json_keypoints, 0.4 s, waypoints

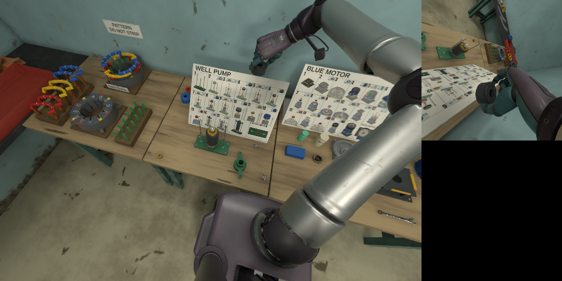R 599 158 338, 32 23 -92, -59 81 -1, 35, tips 15 12 125, 15 79 125, 6 45 63, -10 42 56, -22 42 51. Base. Head 17 61. Camera 6 172 778, 46 14 -88, 29 -96 0
{"arm": {"points": [559.8, 129.9, 448.3, 614.9, 135.6, 338.4, 582.6, 179.5, 338.0], "thumb": [15.0, 12.5, 124.5], "index": [15.2, 78.7, 125.4], "middle": [6.2, 45.3, 63.1], "ring": [-10.0, 42.3, 55.9], "little": [-22.0, 42.0, 50.5]}, "base": [0.0, 0.0, 0.000], "head": [0.290, 1.066]}

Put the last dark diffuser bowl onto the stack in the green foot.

{"arm": {"points": [437.1, 199.2, 447.2, 475.6, 233.1, 336.9, 440.3, 250.4, 336.9], "thumb": [16.1, 31.1, 122.3], "index": [16.9, 59.9, 122.5], "middle": [6.2, 45.4, 63.1], "ring": [-10.2, 42.5, 55.8], "little": [-21.6, 42.0, 50.4]}, "base": [0.0, 0.2, 0.000]}
